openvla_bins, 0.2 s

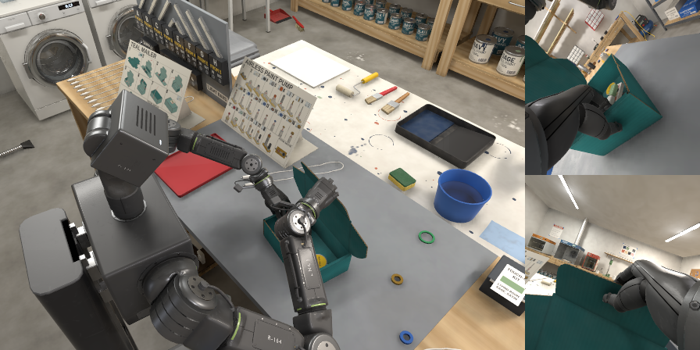R 168 33 1132, 26 -5 96, 61 -76 -21, 0, tips 15 35 104, 16 45 105, 5 43 105, -10 40 103, -23 41 92. L 53 143 1339, 24 76 61, -57 -40 72, 4, tips 12 -30 104, 17 -46 105, 6 -48 105, -10 -51 102, -23 -54 92. Base. Camera 1089, 0 -72 -69

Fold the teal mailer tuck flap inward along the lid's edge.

125 134 131 137 138 118 0 128 128 128 128 128 128 128 128 128 128 128 128 128 128 128 128 128 128 128 128 128 0 128 128 128 128 128 128 128 128 128 128 128 128 128 128 128 128 128 128
